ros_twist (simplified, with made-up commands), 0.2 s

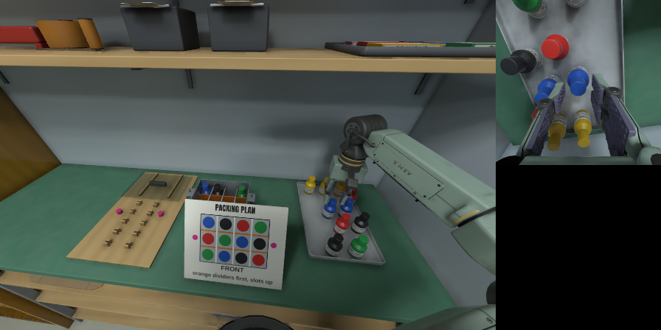R 668 -235 96, 0 0 -100, 20 98 0, 38. Base. Camera 243 9 527, 80 9 -60, 11 -99 0

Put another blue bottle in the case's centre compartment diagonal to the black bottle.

twist: {linear: {x: 0.001, y: -0.002, z: -0.040}, angular: {x: 0.00, y: 0.00, z: 0.00}}
gripper: {position: 0.038}
cmd_vel: {linear: {x: 0.000, y: 0.000}, angular: {z: 0.00}}
